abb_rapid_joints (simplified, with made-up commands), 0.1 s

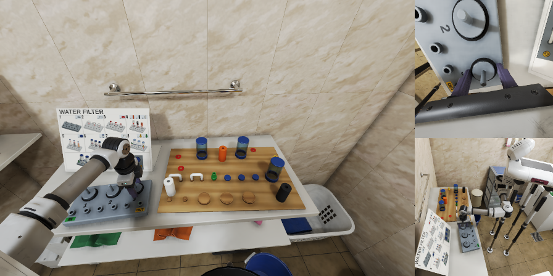R joints -109 90 94 101 91 86 69, 506 435 862, 0 0 -100, 88 48 0, 56. Torso joints 631. Base. Head 20 39. Camera 250 29 1433, 73 27 -63, 34 -94 0
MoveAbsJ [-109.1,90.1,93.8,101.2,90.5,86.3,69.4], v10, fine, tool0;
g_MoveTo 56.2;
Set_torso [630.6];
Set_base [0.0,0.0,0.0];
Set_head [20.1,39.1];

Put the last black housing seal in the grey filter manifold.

MoveAbsJ [-108.8,90.1,94.1,100.9,90.5,86.5,69.5], v20, fine, tool0;
g_MoveTo 72.2;
Set_base [-0.2,0.1,0.0];
